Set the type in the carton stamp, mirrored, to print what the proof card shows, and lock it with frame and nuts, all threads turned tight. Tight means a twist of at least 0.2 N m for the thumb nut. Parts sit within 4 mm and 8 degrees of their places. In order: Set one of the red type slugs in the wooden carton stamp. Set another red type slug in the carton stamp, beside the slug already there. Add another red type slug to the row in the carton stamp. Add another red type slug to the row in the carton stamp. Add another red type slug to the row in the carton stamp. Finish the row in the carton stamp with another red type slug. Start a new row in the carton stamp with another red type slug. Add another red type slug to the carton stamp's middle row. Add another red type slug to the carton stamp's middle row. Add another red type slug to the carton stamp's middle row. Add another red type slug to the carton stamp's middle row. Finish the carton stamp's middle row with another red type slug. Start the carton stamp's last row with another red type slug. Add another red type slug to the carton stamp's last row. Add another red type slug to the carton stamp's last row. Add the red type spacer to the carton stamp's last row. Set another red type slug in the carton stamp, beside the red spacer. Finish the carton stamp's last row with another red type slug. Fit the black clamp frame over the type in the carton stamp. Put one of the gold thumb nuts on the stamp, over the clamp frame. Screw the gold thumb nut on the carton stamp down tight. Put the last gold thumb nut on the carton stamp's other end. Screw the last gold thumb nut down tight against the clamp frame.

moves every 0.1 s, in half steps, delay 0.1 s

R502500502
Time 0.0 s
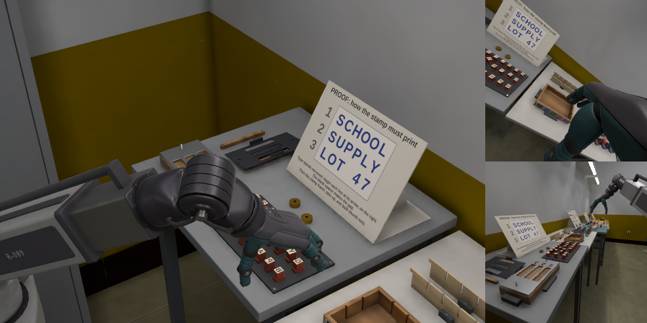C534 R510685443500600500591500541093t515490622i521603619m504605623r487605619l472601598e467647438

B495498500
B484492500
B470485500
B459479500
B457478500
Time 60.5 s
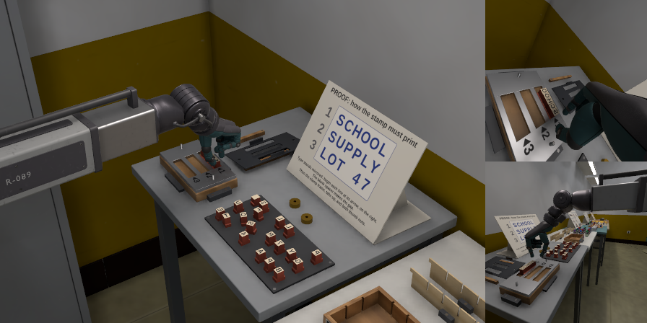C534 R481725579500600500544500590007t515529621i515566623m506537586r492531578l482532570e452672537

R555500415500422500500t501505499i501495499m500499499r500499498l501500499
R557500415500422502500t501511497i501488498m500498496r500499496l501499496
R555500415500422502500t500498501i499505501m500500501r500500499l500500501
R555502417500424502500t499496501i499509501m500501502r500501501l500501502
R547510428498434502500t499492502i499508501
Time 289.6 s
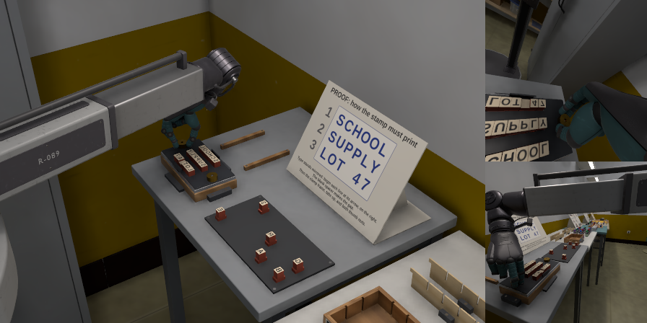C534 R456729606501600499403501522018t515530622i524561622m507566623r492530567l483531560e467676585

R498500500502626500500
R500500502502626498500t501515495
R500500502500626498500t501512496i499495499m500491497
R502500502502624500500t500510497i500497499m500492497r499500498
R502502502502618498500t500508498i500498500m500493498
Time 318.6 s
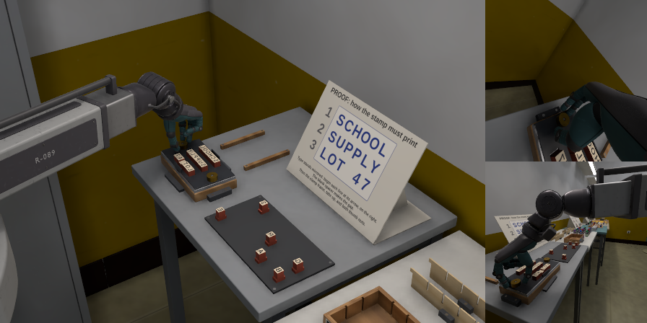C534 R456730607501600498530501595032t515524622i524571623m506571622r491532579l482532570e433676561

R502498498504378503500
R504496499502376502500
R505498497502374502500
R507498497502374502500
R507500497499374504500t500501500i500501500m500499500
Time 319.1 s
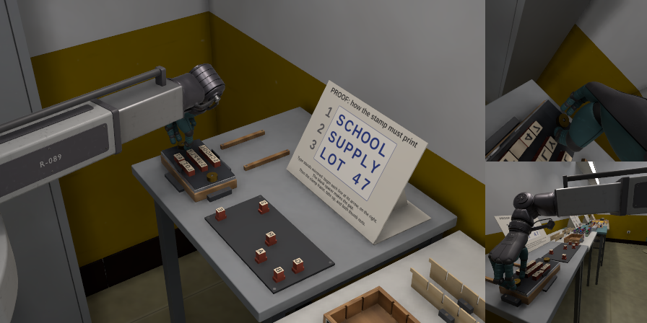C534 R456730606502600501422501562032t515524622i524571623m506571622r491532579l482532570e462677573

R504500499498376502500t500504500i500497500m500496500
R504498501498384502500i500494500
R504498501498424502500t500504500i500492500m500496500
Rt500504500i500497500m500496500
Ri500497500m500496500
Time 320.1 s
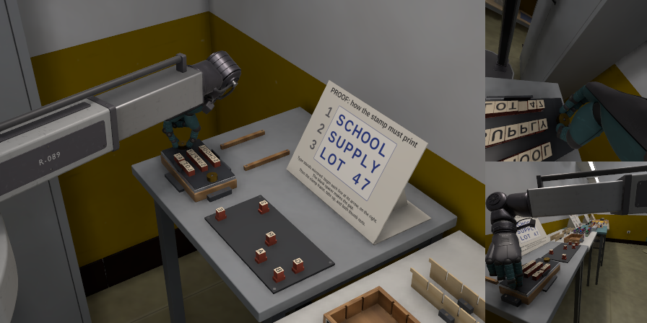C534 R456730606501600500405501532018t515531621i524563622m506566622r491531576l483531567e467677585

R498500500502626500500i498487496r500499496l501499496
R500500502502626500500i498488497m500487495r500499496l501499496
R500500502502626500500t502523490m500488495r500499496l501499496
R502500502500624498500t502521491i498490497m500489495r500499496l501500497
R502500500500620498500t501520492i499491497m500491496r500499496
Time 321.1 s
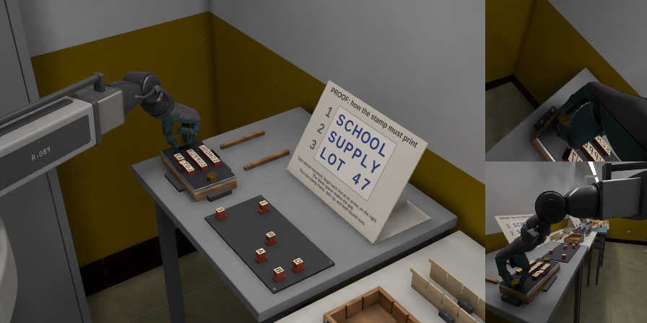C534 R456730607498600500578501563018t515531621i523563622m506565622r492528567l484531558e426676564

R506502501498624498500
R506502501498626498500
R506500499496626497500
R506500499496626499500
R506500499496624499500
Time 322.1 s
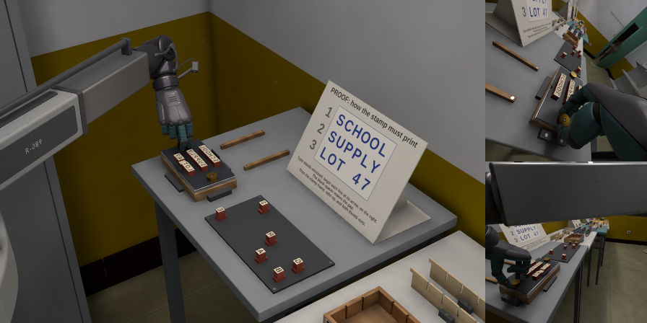C534 R457730607500600500534500406019t513530622i524562622m506567623r492528565l483531556e433677609

R500500498t501499500m500500499r500500499
Rt501499500i500502500m500501499r500500499
Rt501496500i500505501m500504500
Ri500505500m500503500
Rr500500503l500500502
Ri500502500l499500505
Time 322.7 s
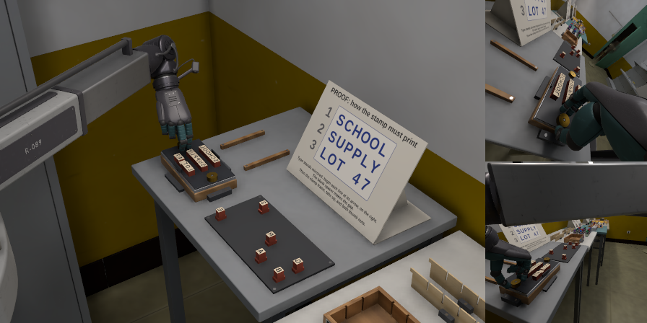C534 R457730607500600500534500406029t515525622i524568623m506570622r492528566l483531556e433677610

Rt500499500i500502500m500501500r499502507l499501510
Rr499502506l500500506
Ri500501500r500501505l500500506
Rr500501503l500500505
Rr500501503
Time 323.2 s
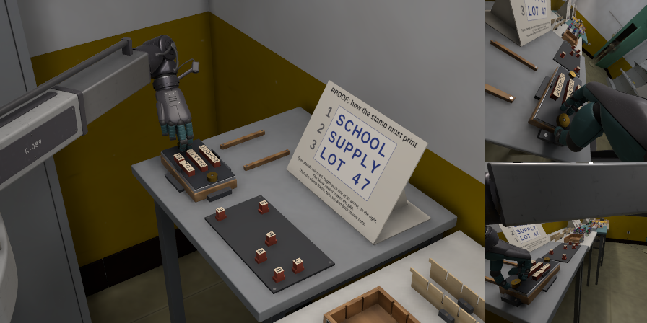C534 R457730607500600500534500406031t515524622i524570623m506571622r491530574l482531565e433677610

R502500498500478500500i500501500
R500500498502432500500r500501502l500501502
R498498498502394500500
R498498498500378498500
R500500498500376498500l500501501
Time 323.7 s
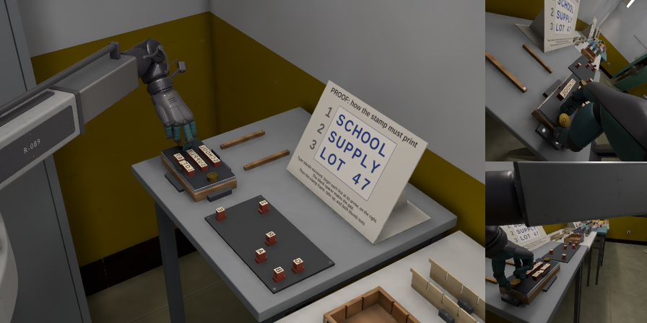C534 R457730607499600500569501428032t515524622i524571623m506571622r491531578l482531569e425677602

R500500498502376498500l500501501
R500500498502376500500
R500500498504376501500
R502498498504398499500t500502500i500499500m500498500
R503498496504444499500t500506500i500496500m500495500
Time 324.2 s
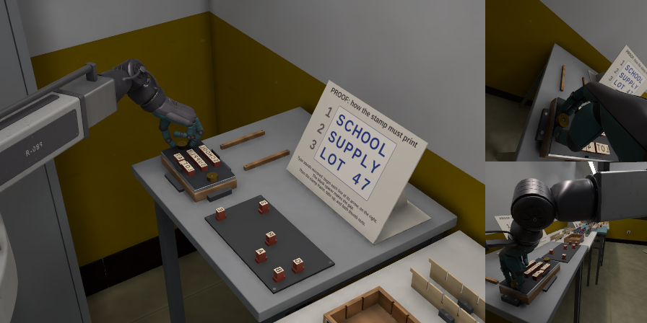C534 R456730607499600498595502530032t515524622i524572623m506571622r492532578l482532570e420676574

R502500498t500509500i500492500m500491500
R502502500502498500500t500503500i500491500m500496500
Rt500498500i500497500m500496500
Rt500501500i500498500m501500500
R502500498500524500500t502513496i499497499m500495498r500499498l501500499
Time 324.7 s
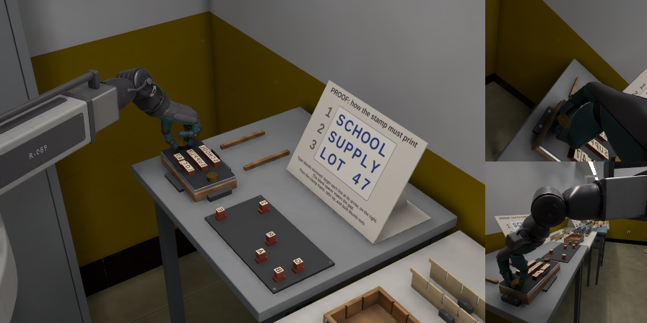C534 R456730607500600499585500553022t515527622i524564623m506565623r492532578l482532570e422677568

R502500498500570500500t503526490i498489497m499489495r500499496l501499496
R504500501500606500500t504533485i497484495m499483493l502499496
R504500501500622500500m499484493r500499496l502499496
R504500499498624500500t509530487m499484493r500499496l501500496
R505500497496624501500t513528488i498489497r500499496l501499496
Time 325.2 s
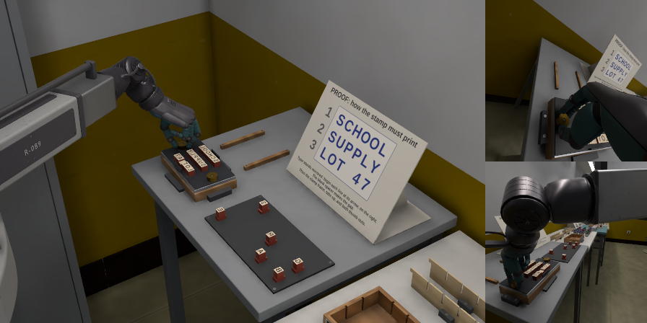C534 R456730608500600501600501491016t508531621i524560622m507564623r492531575l483531566e418677583

R503500496498624502500t518525490i498491497m499485494r500499496l501499496
R502498500498624502500t518521492i498492498m500490496r500499496l501500496
R502498500498602502500t518517494i498493498m501492497r500499496l500500497
R508498503498556502500t518513496i498493498m501496498r500499496l500500498
R508498503t516510497i498493498m500497499r500499496l500500498
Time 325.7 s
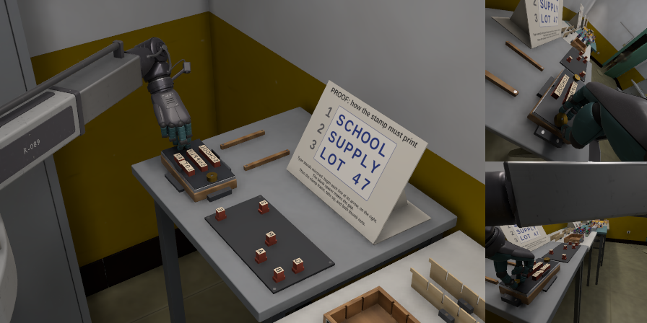C534 R456730607501600500541500409012t506534620i524563623m506560622r492529569l484531559e430677607

Rt513509497i498494498r500500496
Rt513509497
Rt507505499i499497499m500497499r500500499
Rt500501500i500499500m501500500r500500501l500500501
Rt500501500i500501500m500501500
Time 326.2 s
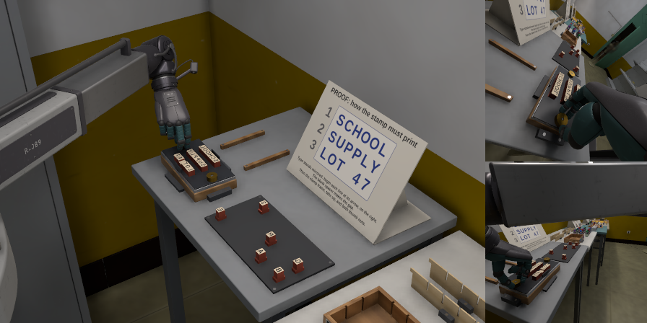C534 R456730607500600500533500406017t508531621i524564623m506563623r492528566l483531557e433677609

Rt501500500m500501500r500500501
Rt502500500i500501500m500501500
Rt502499500i500502500m500501500
Rt502496499i500505500m500505499
Rt505492500i500507500m500509499r500500503l500499504
Rt507493501i500505500m500507500r500500505l500501509
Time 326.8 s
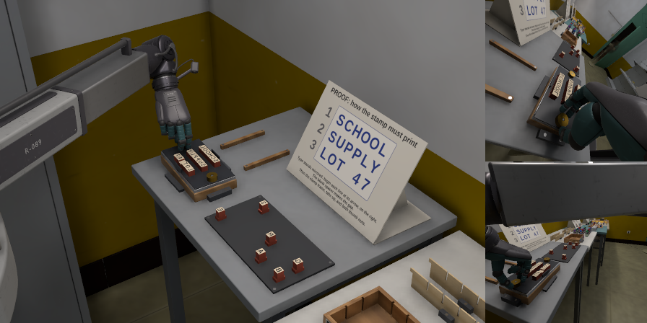C534 R456730607500600500533500406023t508529621i524567623m506566623r492528567l483531558e433677609

Rt505497501i500502500m500503500r499502508l500501506
Rt503500501m500500501l500501504
Rr499502504l500500502
Rr500501503l499501506
R502498498r500501502
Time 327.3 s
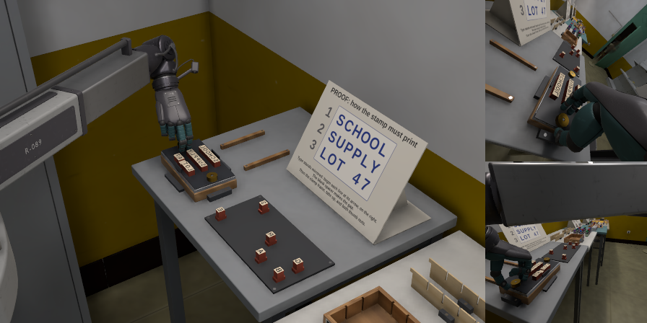C534 R457730607500600500533500406034t514523622i524572623m506572623r491530576l483531565e433677609

R502498498500482500500l500501502
R502500500500442500500l500501502
R500500500502412500500
R500500498502400500500
R502500498500396498500
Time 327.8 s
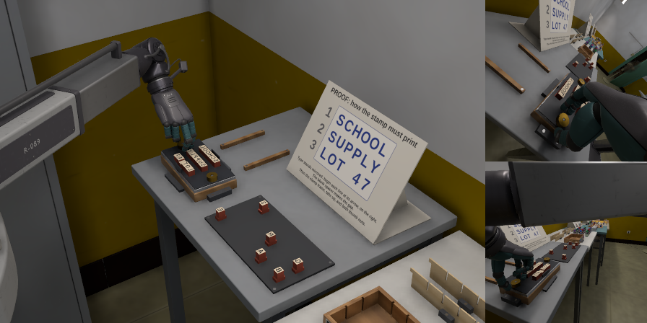C534 R456730607499600500571501429034t514523622i524572623m506572623r491531578l482532570e423677599

R502500498500396498500
R500500498502414498500t500503500i500499500m500496500
R500500498502452498500t500507500i500496500m500493500
Rt500505500i500492500m500495500
R502502500502498500500t500505500i500491500m500495500
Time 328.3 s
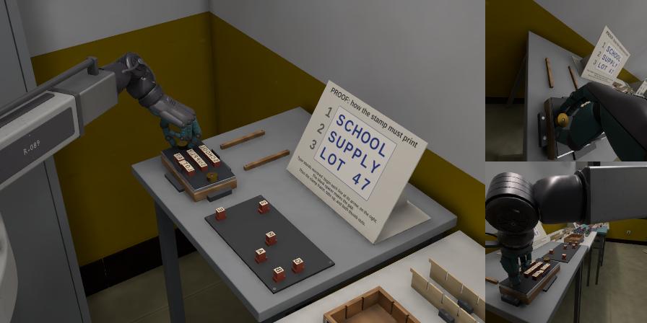C534 R456730607500600499599500489026t515527622i524569623m506567623r491531578l482532570e418677584

Rt500499500i499497500m500495500
Ri499497500
R502500498500520500500t502511497i499496499m500495498r500500498l501500499
R502500498500560500500t503524491i499490497m500489495r500499496l501499496
R502500498500590502500t504531486i498486495m499485492l502499496
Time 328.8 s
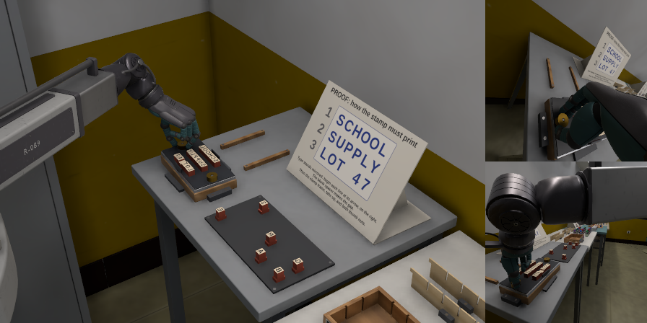C534 R456730607500600500599500484020t515528622i524563623m506564623r491531578l482532570e418677585

R504500499500602502500t505528488i498487496m499485493r500499496l502499496
R502500498498604502500t509527489m499484493r500499496l502500496
R502498498498604502500t511526489m500485494r500499496l501499496
R502498498498584502500t513524490m500486494r500499496l501499496
R502498498498546502500t515521492i497491498m500487495r500499496l500499496
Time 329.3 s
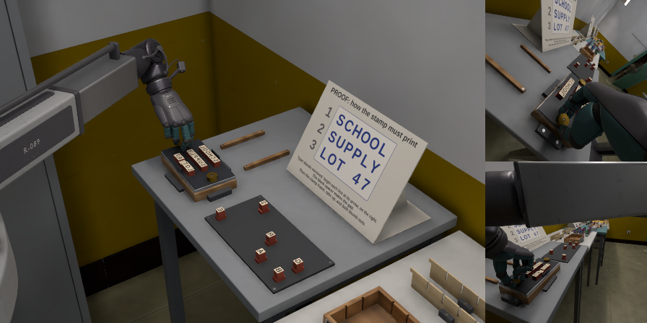C534 R457730607500600501551501414015t507532621i525561622m506563623r492530573l484531563e429677606

Rt516519493i497491498m499489495r500499496
Rt517516494i497492498m499490496r500499496l500500498
Rt516514496i497493498m499492497r500499496l501501498
Rt509508498i498496499m500496498r500500498l500500499
Rt500501500i500499500m501500500r500501501l500500501
Rt499500500i501500500r500501502
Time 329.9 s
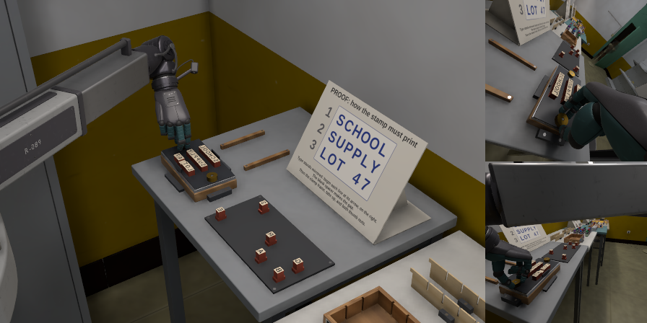C534 R456730607500600500533500406016t508531621i524563623m506563622r492528567l483530558e433677609

Rm500501500
Rt501500500i500501500r500500501
Rt501499499i500503500m500501499
Rt501496499i500505499m500504499
Rt506491500i500508500m500508500r500501503l500500502
Rt507493501i499505499r500500504l499501508
Rt506496501i499503500m500503500r499502507l499502510
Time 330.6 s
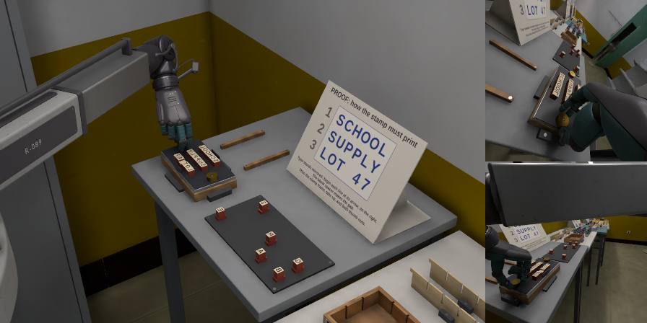C534 R457730607500600500533500406027t508527620i525568623m506569622r492529570l483530559e433677609

Rt504500501
Rm500499500r500501503l500501505
Rr500501501
R502498498l500501502
R502498498500478500500
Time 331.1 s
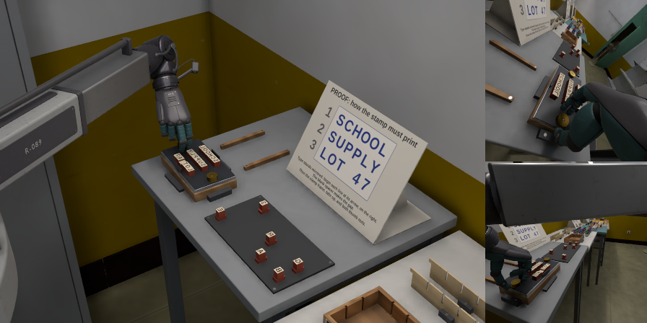C534 R457730607500600500533500406033t514523622i524571623m506571622r491531578l482532570e433677609

R502500498502432500500
R500500500502394500500
R500498498500378498500
R500500498500398498500t500503500i500498500m500498500
R500500498502442498500t500505500i500496500m500496500
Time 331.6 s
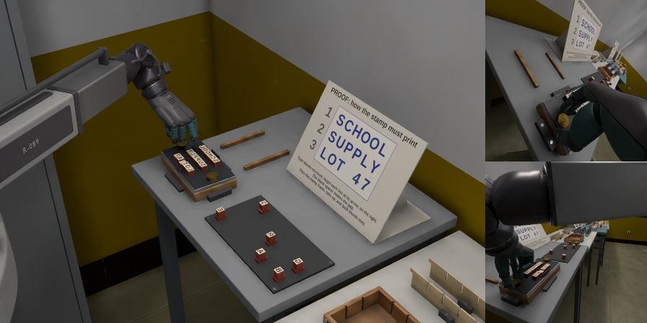C534 R457730607499600499588500453033t515523622i524571623m506571622r491532578l482532570e422677597

R502502500i500496500
Rt500504500i500496500m500496500
Rt500504500i500496500m500496500
R502500498500502500500t500499500i500496500m500496500
R502500498500524500500t501507498i499498499m500498499r500499499l501500500
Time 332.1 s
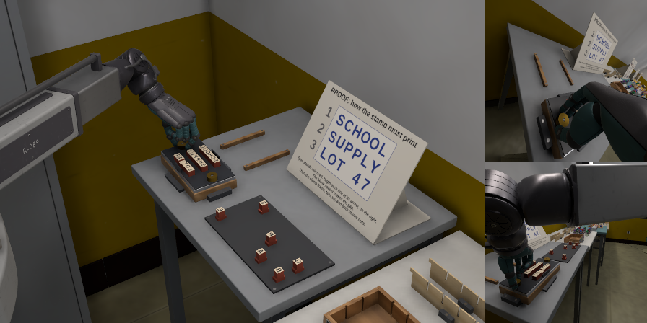C534 R456730607500600500594500467022t515528622i524565623m506565623r491532578l482532570e419677590

R502500498500570500500t502519493i498493498m500493497r500499496l501499497
R502500500500606500500t504527489i498489497m499489495l502499496
R504500501498622502500r500499496l502499496
R504498499498602502500t507525490i498488497m499487495r500499496l502499496
R503498496498556502500t511523491r500499496l501499496
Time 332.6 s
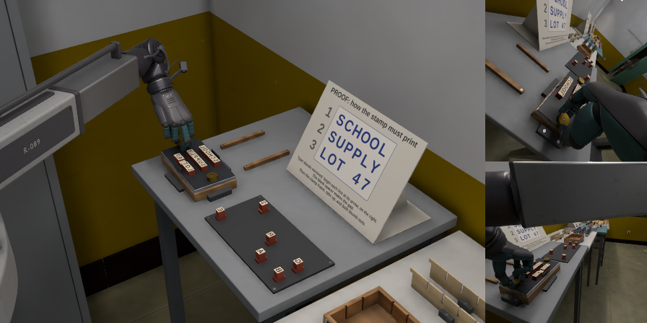C534 R457730607500600501547500412016t507532620i524562622m506565622r491531575l483531566e428677605

Rt514520492i498490497m500489495r500499496l501499496
Rt515517494i498493498m500492497r500499496l501499496
Rt516514496i498495499m500494498r500499496
Rt509508498i499497499m500497499r500500499l500500499
R504498499t500501500i500499500m500499500r500501502l500500502
Rt498500500i500499500m500500499
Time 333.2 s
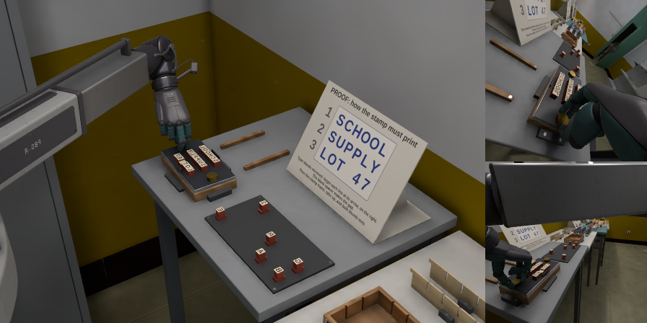C534 R456730607500600500534500406017t508532621i524563623m506564622r492529570l484530560e433677609

Rt499500500i500500499m500501500
Rt501500500i500501500l500501501
Rt501499499m500501500
Rt502496499i500504500m500505500
Rt506492500i500506500m500508500r500500502l500500503
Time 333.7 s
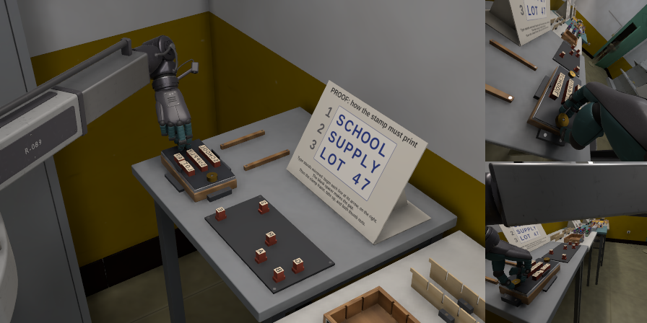C534 R457730607500600500533500406020t505530621i524564623m506565622r492530572l483530562e433677609

Rt508493501m500506500r500501503
Rt506496501i499504500
Rt504500501m500500501r500501503l500500503
R502498500
Rr500500502l499502505
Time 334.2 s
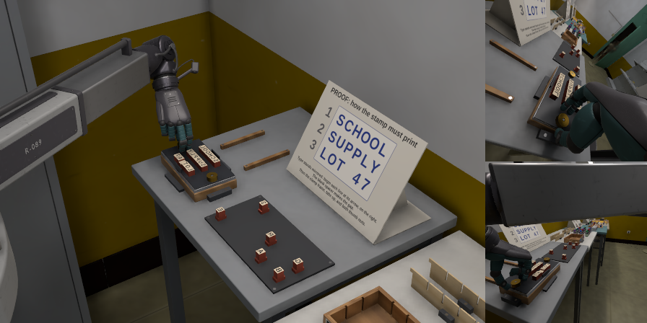C534 R457730607500600500533500406034t514523621i524571623m506572622r492531575l483530565e433677609

Rl499502505
R502498498l500501502
R502496498l500501502
R502488498
R502476498
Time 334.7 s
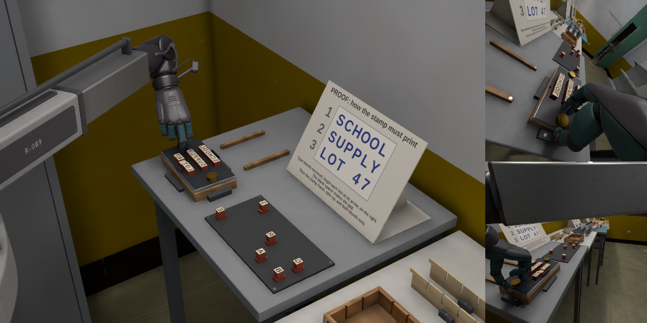C534 R457730607500600500533500406033t514524622i523571623m506572623r492531578l482532570e433677609

R501462496500496500500
R497448492500486500500
R490438484500476500500
R484432473500468500500
R479436463500464500500
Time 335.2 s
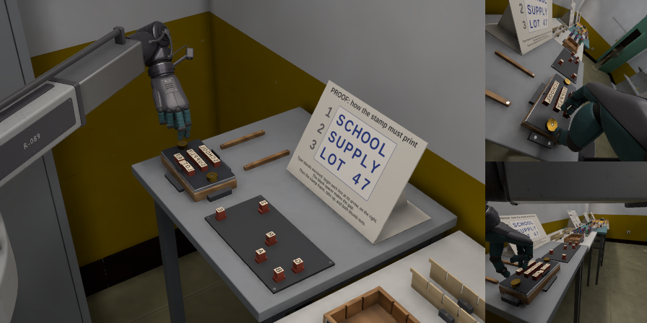C534 R456719606500600500542500409033t515524622i523571623m506572623r492531578l482532570e430667606

R474446454500462500500
R476462456500466500500
R481478465500472500500
R489488478500482500500
R495494489
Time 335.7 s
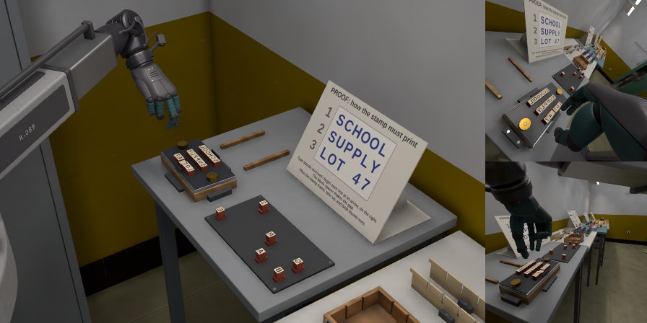C534 R449706596500600500568500426033t515524622i523571623m506572623r492531578l482532570e418657590

hold
hold
hold
hold
hold
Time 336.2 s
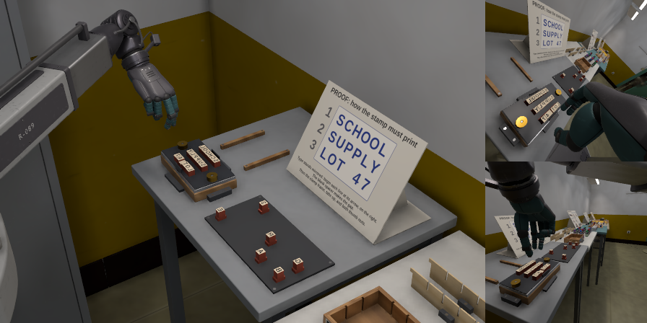C534 R448705595500600500570500429033t515524622i523571623m506572623r492531578l482532570e417656588

hold
hold
hold
hold
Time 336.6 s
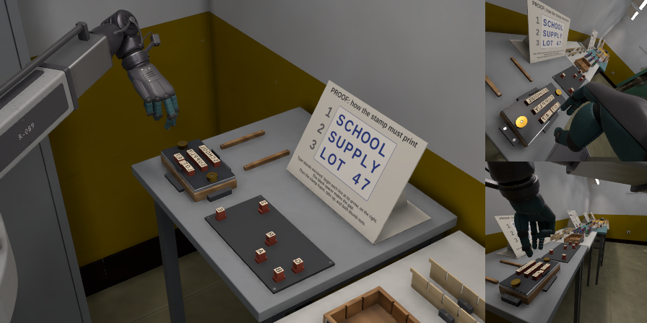C534 R448705595500600500570500428033t515524622i523571623m506572623r492531578l482532570e417656588

R502500498
done
